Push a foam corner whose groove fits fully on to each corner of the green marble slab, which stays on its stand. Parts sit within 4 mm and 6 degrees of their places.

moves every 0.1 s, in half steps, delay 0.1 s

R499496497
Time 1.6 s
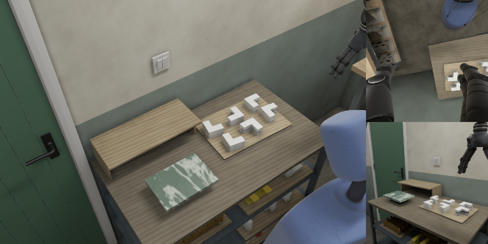C545 R667730558500600500406500467152t500408677i515590678m485590678e727630465

B499501503
R498498496 B498504509
B495507518
B492510527
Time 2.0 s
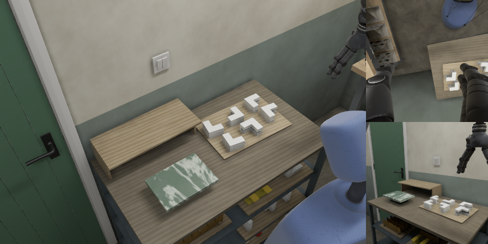C545 R662730559500600500406500465152t500408677i515590678m485590678e726630465

B490514536
B488517545
B486520553
B484523560
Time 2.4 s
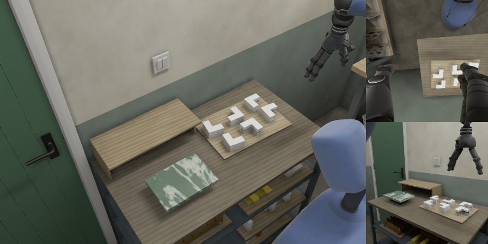C545 R634730557500600500411500454152t500408677i515590678m485590678e711629472

R499496497 B482525566
B480526571
B479528575
B478529578
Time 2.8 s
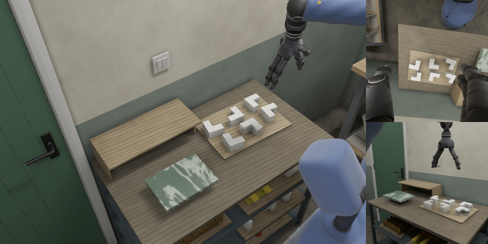C545 R588730548500600500422500437152t500408677i515590678m485590678e681629480

B477530581
B477531581
B477531581
B478529578
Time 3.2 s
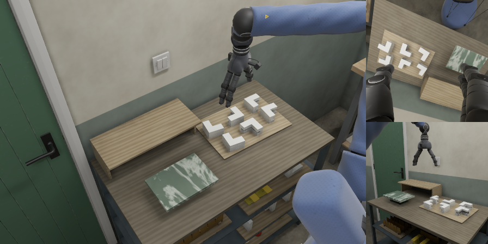C545 R536730525500600500440500420152t500408677i515590678m485590678e644629481

B478528576
B479528574
B481526569
B482524563
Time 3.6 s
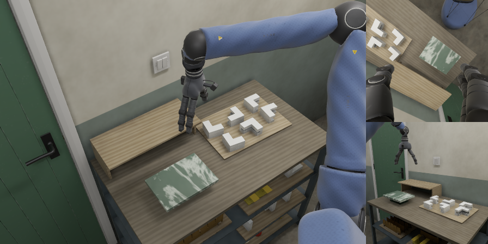C545 R495730492500600500459500409152t500408677i515590678m485590678e609629474

B484521556
B487518549
B489516541
B491513533
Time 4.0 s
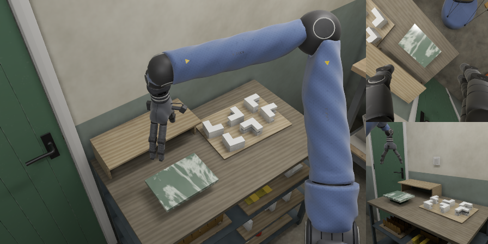C545 R470730464500600500475500403152t500408677i515590678m485590678e584629463

B494509524
B496505514
hold
hold
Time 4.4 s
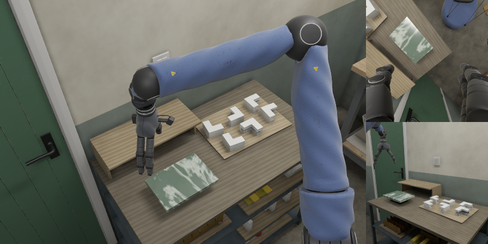C545 R461730451500600500481500402152t500408677i515590678m485590678e573630457

hold
hold
hold
hold
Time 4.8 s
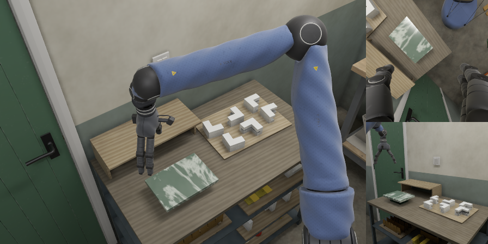C545 R462730452500600500481500402152t500408677i515590678m485590678e573630457

hold
R504498500t500501500i500499500m500499500
R518498513500502500500t500509500i500491500m500491500
R534496528503506499500t500512500i500488500m500488500
